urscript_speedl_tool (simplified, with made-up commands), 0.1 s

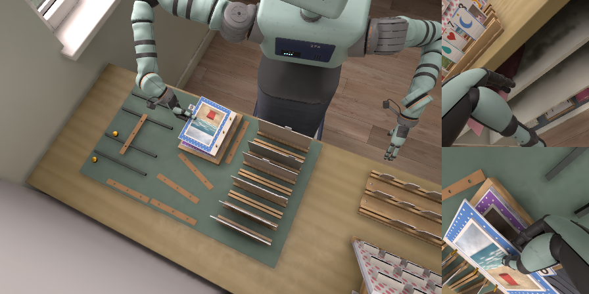R -202 975 512, 88 16 -45, -15 99 5, 0, tips 13 32 104, 17 45 105, 4 45 105. L 520 1111 430, 0 100 1, 26 -1 96, 81, tips 13 10 103, 18 -89 104, 3 -90 105. Base. Camera 1832, -10 92 37, 99 10 0

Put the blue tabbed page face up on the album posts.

right: speedl(in_tool([-0.002, 0.008, -0.001, 0.00, 0.00, 0.00]), a=5)
right: rq_move(255)
right: set_thumb([0.000, 0.000, 0.000])
right: set_index([0.000, 0.000, 0.000])
right: set_middle([0.000, 0.000, 0.000])
left: speedl(in_tool([0.000, 0.000, 0.000, 0.00, 0.00, 0.00]), a=5)
left: rq_move(0)
left: set_thumb([0.000, 0.000, 0.000])
left: set_index([0.000, 0.000, 0.000])
left: set_middle([0.000, 0.000, 0.000])
set_base([0.000, 0.000, 0.00])
